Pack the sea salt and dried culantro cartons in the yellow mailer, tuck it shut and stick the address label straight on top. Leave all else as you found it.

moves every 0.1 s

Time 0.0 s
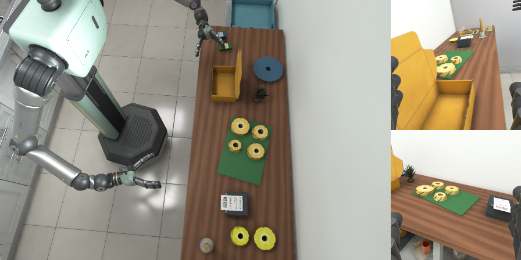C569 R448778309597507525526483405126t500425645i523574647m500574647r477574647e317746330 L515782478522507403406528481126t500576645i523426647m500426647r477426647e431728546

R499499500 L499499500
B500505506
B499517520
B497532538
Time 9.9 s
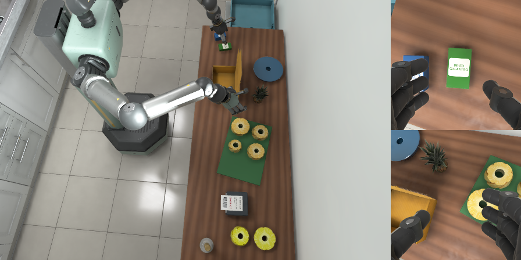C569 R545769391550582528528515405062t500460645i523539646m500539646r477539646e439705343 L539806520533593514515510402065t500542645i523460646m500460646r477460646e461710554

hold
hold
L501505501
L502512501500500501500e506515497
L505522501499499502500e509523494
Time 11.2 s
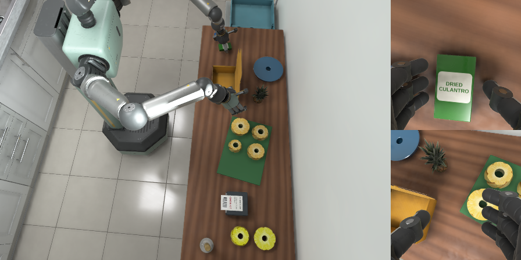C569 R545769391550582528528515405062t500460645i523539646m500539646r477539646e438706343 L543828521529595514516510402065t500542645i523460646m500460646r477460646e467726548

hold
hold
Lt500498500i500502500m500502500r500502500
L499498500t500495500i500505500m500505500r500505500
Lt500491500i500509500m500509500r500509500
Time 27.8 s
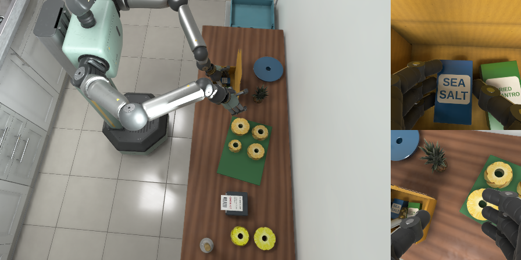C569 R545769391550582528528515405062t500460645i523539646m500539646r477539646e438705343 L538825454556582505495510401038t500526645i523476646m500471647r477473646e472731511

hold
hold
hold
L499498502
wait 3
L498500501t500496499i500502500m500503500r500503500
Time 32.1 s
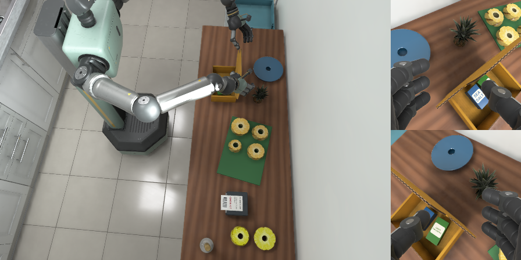C569 R554770419545572553563516424062t500460645i523539646m500539646r477539646e449711352 L558770478539572443429484431062t500540645i523461646m500461647r477461647e461712555

hold
R499503502 L498503498
R499508505 L498508496
R498514508 L498515493
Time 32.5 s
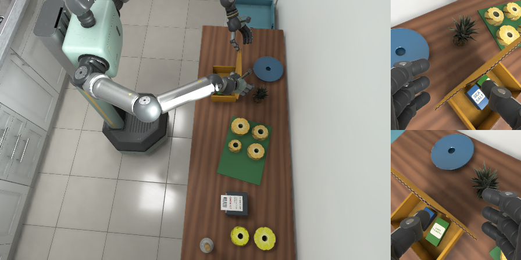C569 R554773420545572553563516424062t500460645i523539646m500539646r477539646e449712353 L558773477539572443429484431062t500540645i523461646m500461647r477461647e461713555

R498518510500502500500 L498519491500498500500
R499518509499506502500 L498518491500494502500
R499515507499510504500 L498514493501489504500
R499509505499514505500 L498509495501486505500
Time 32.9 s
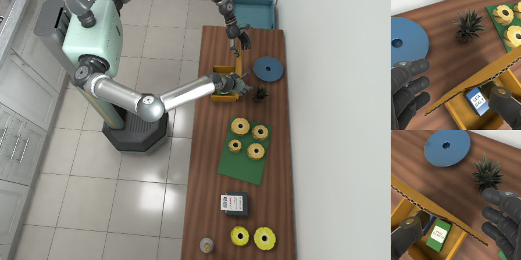C569 R554780423548574547554518418062t500460645i523539646m500539646r477539646e451715355 L558781473542574448438482424062t500540645i523461646m500461647r477461647e463716553

R497505503499517504500 L497505497502484504500
R495502502499518503500 L495503499502483503500
R493501501498517503500 L493501500502483502500
R492500502499517503500 L492500499501482503500
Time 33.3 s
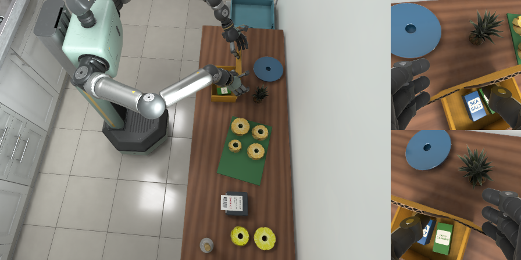C569 R553782424554578532529519406062t500460645i523539646m500539646r477540647e452714357 L556782473550578462460482410062t500541645i523461646m500461647r477461647e464715551

R491500503501517503500 L491500498499483504500
R490500506505516504500r500499500 L490500495496483504500
R489499509508516503500r500498500 L489499492493484503500
R490498511510515501500 L490498489491485502500
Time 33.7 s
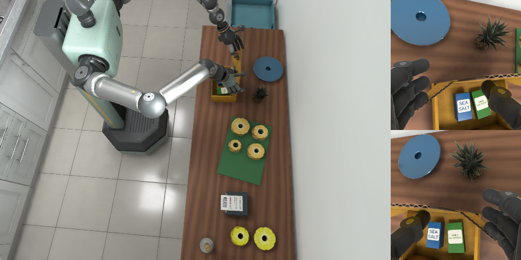C569 R549781426557578525505527404062t500460645i523539646m500539646r477543647e453713358 L552782471554578469483473405062t500540645i523461646m500461647r477458647e464715550

R492498513512513500500t500499501r500495500 L492498488488486501500
R496499515513511499500r500493500 L495498486486489500500r500505500
R498499515514509498500r500492500 L497499485486491499500t500501501r500508500
R499499513512505498500r500491500 L498499487488494499500t500501500r500509500
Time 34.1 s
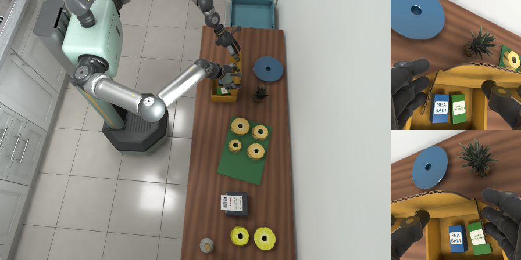C569 R548781431563572529492544411063t500459645i523539646m500539646r477541646e452717355 L550781466560572464499456410062t500541645i523461646m500461647r477458646e464719552

R500499510509502498500r500492500 L499499489491498499500r500509500
R501499507506500499500r500493500 L500499493494500499500
Rm500499500 L499500495r500507500
R499499504502499499500t500501499 L499499496498502500500
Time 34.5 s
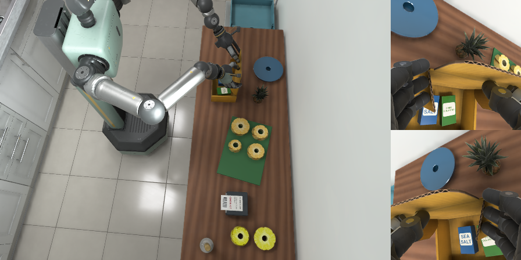C569 R548780433564569533491550414064t500459645i523539646m500540646r477538647e452720354 L551781464561569461500451413064t500541645i523461646m500460647r477461647e464721554

R499499503502498499500 L499499497
R498499497502498499500i500499500m500497500 L498499503498502499500m500502500
R497499491501499498500e494501491 L498499509498501498500m500503499
R496498483501499496500e490501485 L498498518498501496500
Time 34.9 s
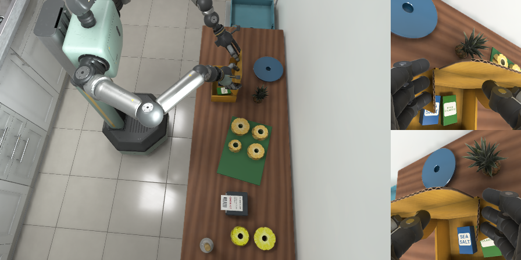C569 R548780432565568535493551414061t500460645i523539647m500539646r477537647e450720351 L551781466561568458498449414063t500541645i523461646m500461647r477463647e463722557

R496496477501500494500m500499500 L498496523498501494500m500501500r500503500
R497493478501500491500m500501500r500498499 L498493522498500491500m500499500
R498490483501501489500r500500499 L499489517499499489500r500500499
R500485490499503488500r500502500 L501485509501497488500r500497500
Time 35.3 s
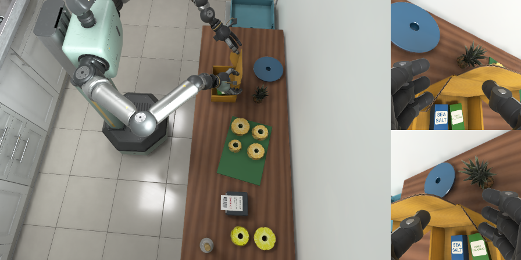C569 R547777423573558535499552415061t500460645i523539647m500539646r477535646e444722342 L551778475569559457491448415062t500541645i523461646m500461646r477465647e457725567

R501481499496505487500r500504500 L502482500502495487500r500496500
R505480505495506487500 L505482494503494487500e504495493
R509482508496506488500 L508483492503494487500
R513487508497506489500 L512486491502494489500
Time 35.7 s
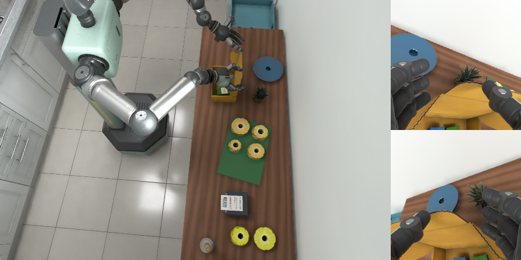C569 R551769424586544525502546411061t500460645i523539647m500539646r477538646e444721343 L554769473583544466489454412062t500541645i523461646m500461646r477462647e458723565

R515491508498505491500 L514491491502495491500r500499500
R512494506498504493500 L512493493501497493500
R507495504499502495500 L507495495501498495500
hold
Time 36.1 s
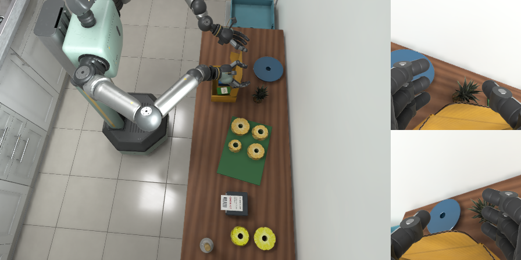C569 R556767426591537520501544410061t500460645i523539647m500539646r477538646e448722348 L559767470588537471489456411062t500541645i523461646m500461646r477461647e461724560

R499498500 L499498499
hold
hold
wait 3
L499499499
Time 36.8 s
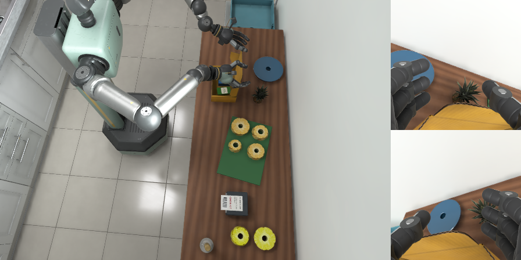C569 R556766426591536520502544410061t500460645i523539647m500539646r477538646e448722348 L559767470588537471489457411062t500541645i523461646m500461646r477461647e461724560

hold
hold
hold
R501501500 L501502501500500499500
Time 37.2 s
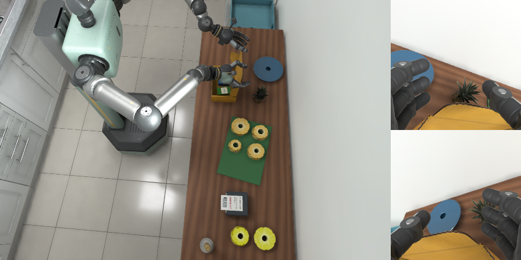C569 R556766426591536520502544410061t500460645i523539647m500539646r477538646e448722348 L560767470588537471489457411062t500541645i523461646m500461646r477461647e461724560

R504504500499500499500 L503505501
R507508500499498498500 L506509500500501498500
R507511499499496497500 L506511501501503497500
R500510498498494496500 L500510502501506496500
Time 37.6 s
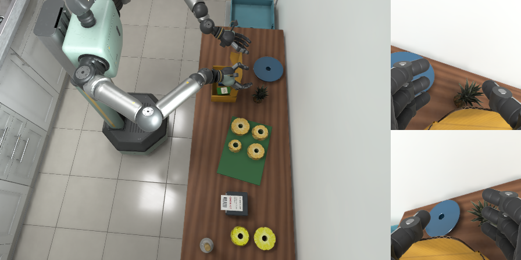C569 R559771426591534523507543410061t500460645i523539647m500539646r477538646e449724348 L562771470589534469484458411062t500541645i523461646m500461646r477461647e461726560

R492506497498491495500 L491506503502509495500
R483502498497488494500 L483502503503512494500
R477501498496486494500 L477501504503514493500
R476501497497486494500 L476502505503514493500t500499500
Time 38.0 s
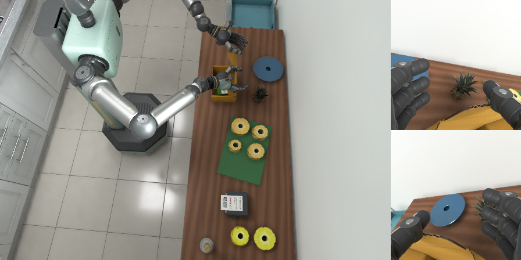C569 R552772425588528537526536411062t500460645i523539647m500539646r477538646e443726341 L555772471585528454465464414063t500542645i523461646m500461646r477461647e457728567

R477503497497486494500 L477504505503514494500t500498500
R479506498497486494500 L479507505502514494500
R480510497498486494500t500500501r500501501 L480510505501514494500
R481514496499487495500 L481515506501514495500t500497500
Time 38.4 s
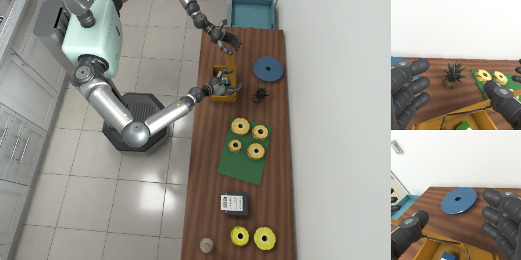C569 R543774425581522554547530417064t500457645i523539647m500539646r477539646e436729334 L546775472576521438445470422065t500543645i523461646m500461646r477461647e451731575

R483517496499488496500 L483518507502513496500
R486520496497490498500 L486521507504510498500t500495500
R489523496494492501500t500505500e498501499 L489524506505508500500t500493500e498501503
R493522497493495503500t500506500e502496502 L493523504507505502500
